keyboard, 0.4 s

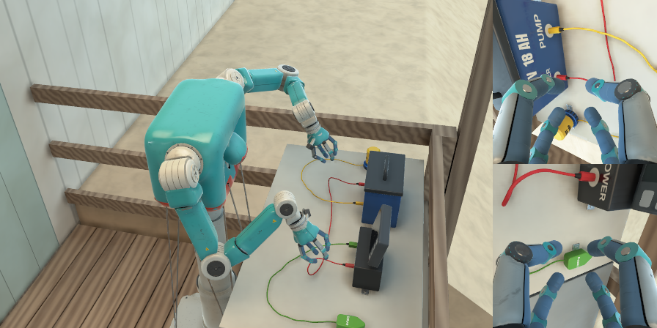R 181 1229 1157, 51 84 -19, 43 -44 -79, 40, tips 0 -27 123, 26 0 123, 0 26 123, -26 0 123. L 266 1191 1629, 46 87 -18, -83 35 -43, 35, tips 0 24 123, 24 0 123, 0 -24 123, -24 0 123. Base. Camera 1395, -3 60 80, 100 4 0

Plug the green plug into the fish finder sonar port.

R> a37 r27 s70 i1 j3 L> x1
